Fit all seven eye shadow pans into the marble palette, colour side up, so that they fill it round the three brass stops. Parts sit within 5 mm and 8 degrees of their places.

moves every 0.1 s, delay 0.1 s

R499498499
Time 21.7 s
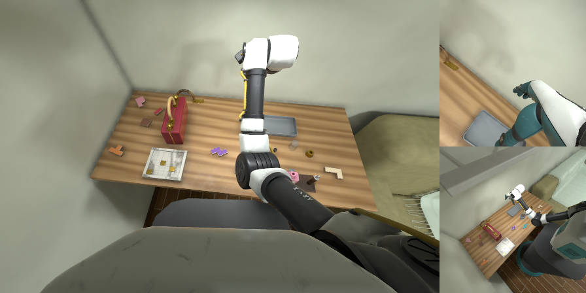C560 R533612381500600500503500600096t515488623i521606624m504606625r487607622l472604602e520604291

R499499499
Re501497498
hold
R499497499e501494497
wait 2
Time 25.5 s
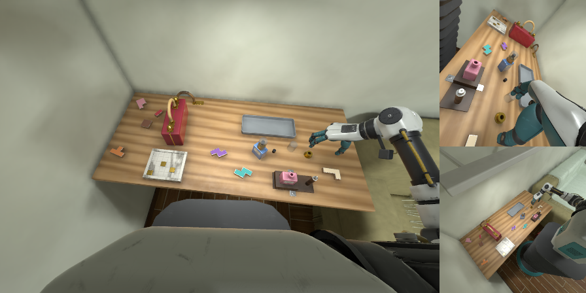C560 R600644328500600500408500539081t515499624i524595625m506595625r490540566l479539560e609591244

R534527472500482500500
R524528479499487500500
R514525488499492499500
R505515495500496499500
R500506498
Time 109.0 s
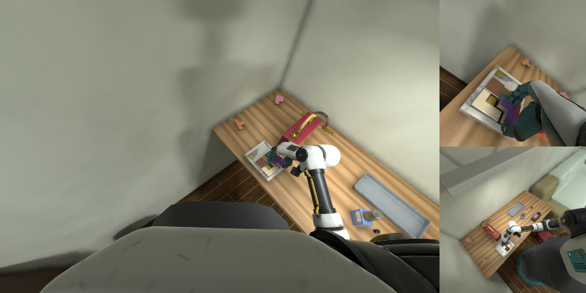C560 R562671330500600500440500580041t515517625i524573625m507573626r490541559l478540554e569624234

hold
hold
R499499499
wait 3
R498499500500499499500
R498500501500498498500
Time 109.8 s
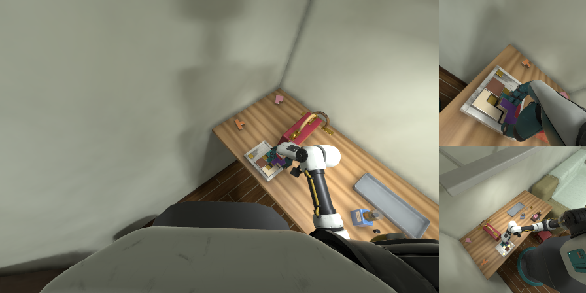C560 R562671330500600500440500580041t515517625i524573625m507573626r490541559l478540554e569624234

R498501501
R498501501
R498502500
R499502500
hold
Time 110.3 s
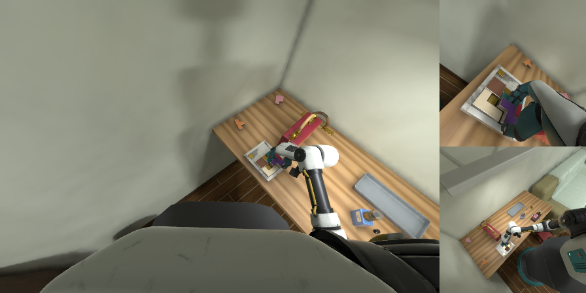C560 R562672330501600500438501579041t515517625i524573625m507573626r490541559l478540554e568625234

hold
R499499500
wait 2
R499501501
R498502501
R498503501
hold
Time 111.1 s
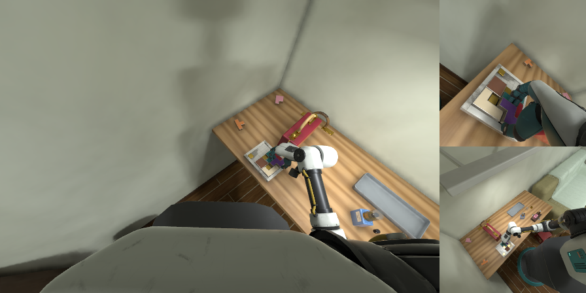C560 R561673331501600500438501579041t515516625i524573625m507573625r490541559l478540554e567625234

R499500499
R500499499
hold
R499499500
hold
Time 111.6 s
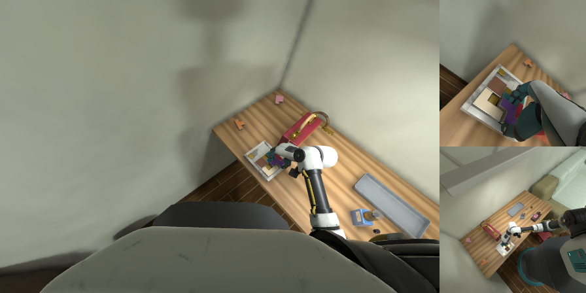C560 R561673330501600500438501579041t515516625i524573625m507572625r490541559l478540554e568625234

hold
Rt500504500i500499500m500499500
Rt500501500i500500501m500499500
Rt500498500i500502500m500502500
Rt500496500i500505500m500505500
Rt500495500i500507500m500508500r500500502l500500501
Rt500498500i500507500m500508500l500500502
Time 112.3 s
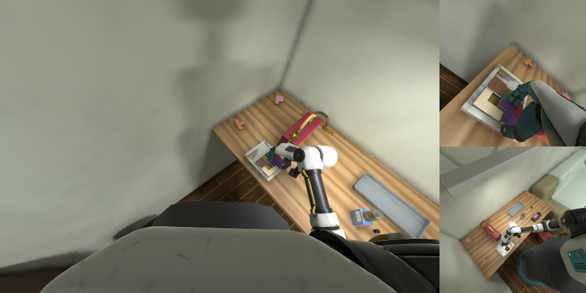C560 R561673330501600500439501579047t515513625i524575625m507575625r490541559l478540554e567625234

Ri500506500m500507500
Rt500502500i500505500m499505500r500500502l500500502
Rr500500502
Rm499501500r500500502l500500502
Ri499500500r500500502
Rt500500499m500499500r500500502
Ri500499500r500500502l501500501
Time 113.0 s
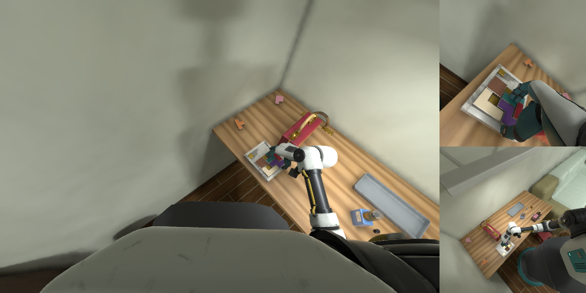C560 R561673330501600500438501579055t515513625i524583625m506583625r490541564l478540558e567625234

R499497500i500498500m500498500r500500502
R499487500
R499474500t500493500i500505500m501505500l500499501
R500457501t500486500i500513500m501513500
R499445501
R499436501500500501500m500508500l501500500
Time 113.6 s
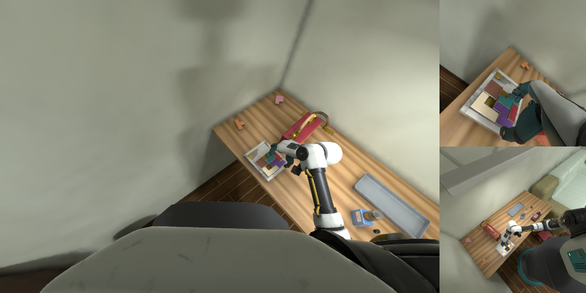C560 R561665330502600500439501579064t515507624i523587625m506587625r490541566l478539559e571624234

R499435500
R499440500
R499447500
R498459501
R498470501
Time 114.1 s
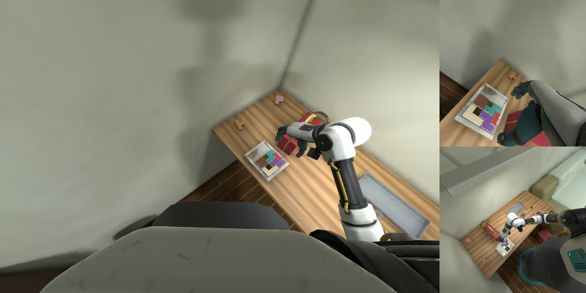C560 R561636330501600500439500579080t515499624i523594625m507595625r490541566l479539559e586616239

R498484500499500501500
hold
hold
hold
hold
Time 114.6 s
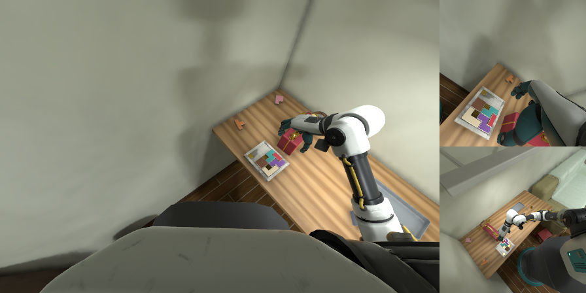C560 R561628330500600500439500579080t515499624i523594625m507595625r490541566l479539559e591612241

hold
R498499501
hold
R498499501
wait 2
B502500503
B510499512
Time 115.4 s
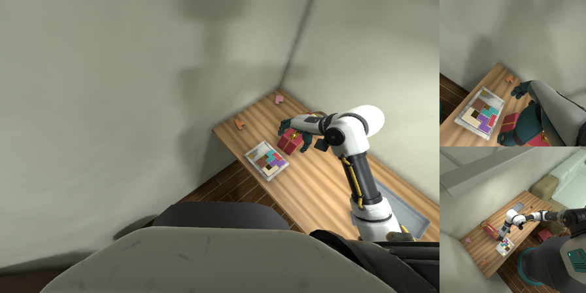C560 R561628330500600500439500579080t515499624i523594625m507595625r490541566l479539559e590612242

B521498524
B531497537
B539497547
B545497553
B547497555
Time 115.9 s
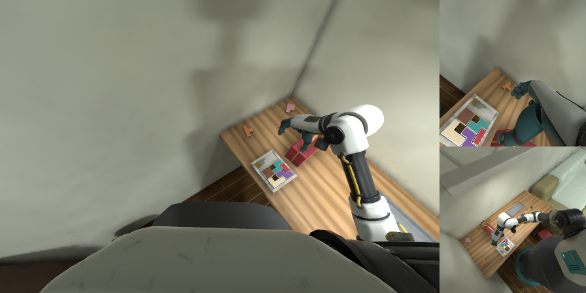C559 R561628332500600500439500579080t515499624i523594625m507595625r490541566l479539559e590613244

B545497554
B541498549
B534498541
B525498530
B514498518
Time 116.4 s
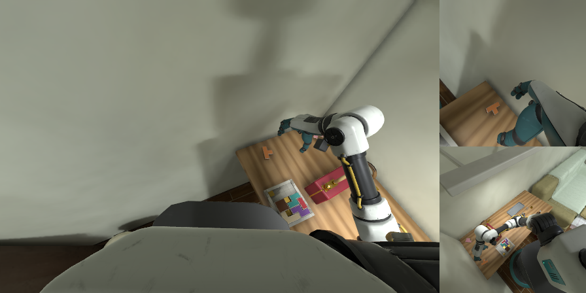C560 R561629330500600499439501579080t515499624i523594625m507595625r490541566l479539559e590613240

hold
hold
hold
hold
hold
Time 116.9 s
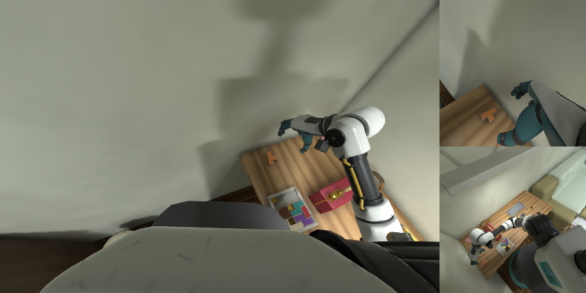C560 R561628330500600500439500579080t515499624i523594625m507595625r490541566l479539559e591612242

hold
hold
hold
hold
R507503504500505500500
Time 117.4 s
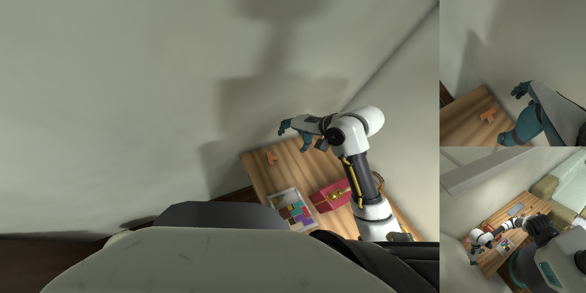C560 R561628330500600500439500579080t515499624i523594625m507595625r490541566l479539559e590612241

R517508509500510500500
R531515516500517500500
R539519520500521500500
R545522523500524500500
R546523523500525499500
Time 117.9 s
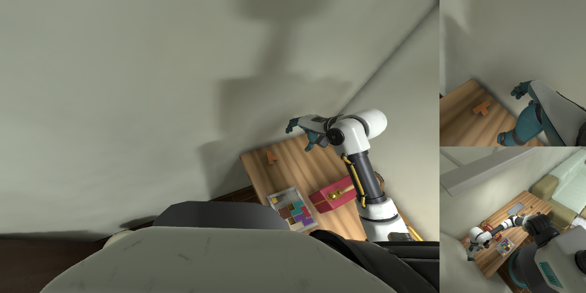C560 R572634336499600499455500589080t515499624i523594625m507595625r490541566l479539559e593610240

R545523523501525499500
R545523523501525499500
R546523523501526499500
R546522523500526499500
R546523523500525499500
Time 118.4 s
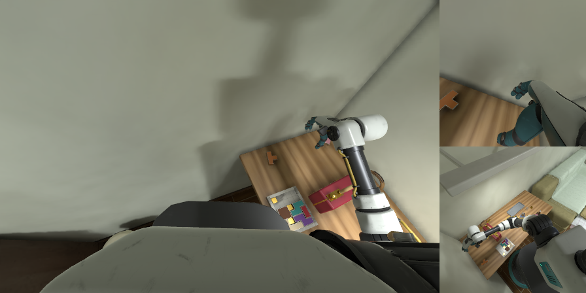C560 R594645347499600500494500600080t515499624i523594625m506595625r490541566l479539559e591612244

R545522523501525499500
R545523523501525499500
R544524522501525499500
R541525521500523499500
R534527518500520499500
